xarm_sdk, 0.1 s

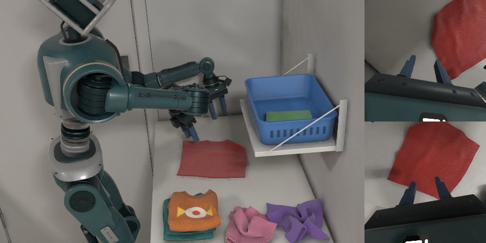R 400 67 859, 32 -4 -95, 27 -95 13, 48. L 553 186 866, 12 -27 -96, -92 -40 0, 48. Base. Camera -25 -1564 1845, 20 85 -48, 96 -27 -8
right.set_servo_cartesian([399.6, 67.3, 858.7, 172.1, -17.3, 18.0])
right.set_gripper_position(373)
left.set_servo_cartesian([553.4, 185.6, 866.1, 179.9, -17.2, -66.4])
left.set_gripper_position(372)
base.move(0.0, 0.0, 0.0)

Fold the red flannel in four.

right.set_servo_cartesian([402.7, 41.1, 857.9, 172.1, -14.4, 26.5])
left.set_servo_cartesian([547.9, 180.5, 862.1, 179.9, -16.1, -73.5])
